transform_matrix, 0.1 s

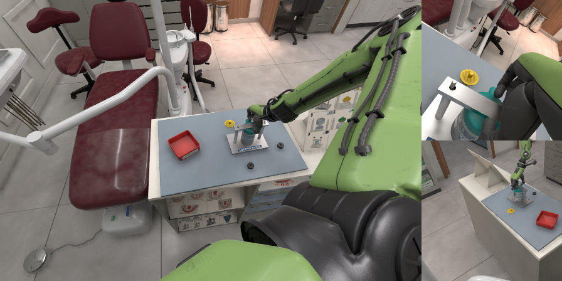R 454 -440 128, 3 9 -100, 94 -33 0, 20, tips 17 22 106, 17 71 108, 6 44 74, -10 40 66. Base. Camera 113 -38 715, 50 -30 -81, -52 -86 0
matrix: 0.327 0.945 0.033 0.454 0.940 -0.328 0.091 -0.440 0.097 0.001 -0.995 0.128; gripper: 0.020; thumb: 0.017 0.022 0.106; index: 0.017 0.071 0.108; middle: 0.006 0.044 0.074; ring: -0.010 0.040 0.066
base: 0.000 0.000 0.000

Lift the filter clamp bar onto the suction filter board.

matrix: 0.326 0.945 0.035 0.454 0.940 -0.328 0.092 -0.440 0.098 0.003 -0.995 0.120; thumb: 0.016 0.022 0.107; index: 0.016 0.071 0.108
